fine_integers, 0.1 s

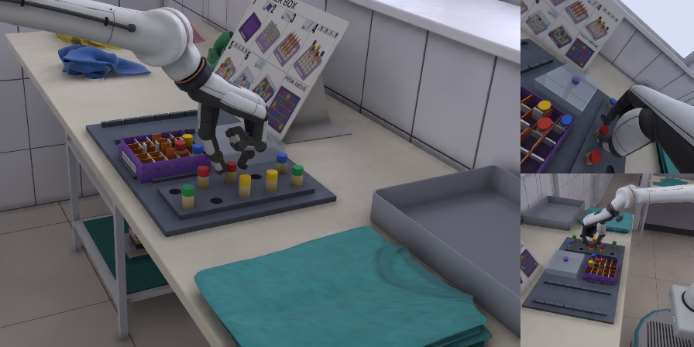R 655 -64 924, 4 0 -100, 100 0 4, 9, tips 22 46 177, 22 91 178, 9 62 105, -14 57 94, -30 56 85. Base. Camera 138 -1096 1460, 44 79 -43, 88 -47 5
65522,-6435,92356,22014,22055,432,917,2165,4600,17666,2211,9070,17790,924,6223,10512,-1370,5698,9382,-2994,5569,8451,0,0,0

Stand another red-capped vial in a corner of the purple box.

65532,-6436,92382,22013,22051,435,419,2165,5000,17666,2211,8670,17790,915,6209,10439,-1374,5741,9366,-3002,5549,8441,8,16,5
